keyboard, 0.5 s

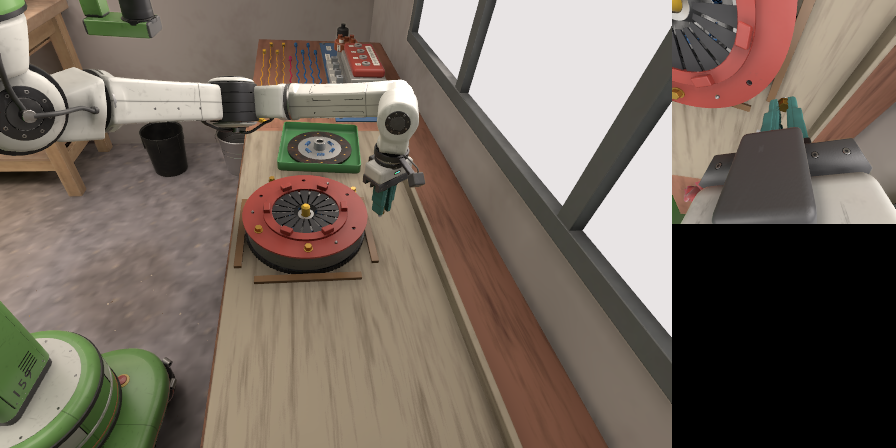R 135 544 656, 0 100 0, 78 -1 63, 13. Base. Camera 696, 4 68 73, 100 -6 0

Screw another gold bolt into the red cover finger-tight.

> a50 f10 s12 q17 x5
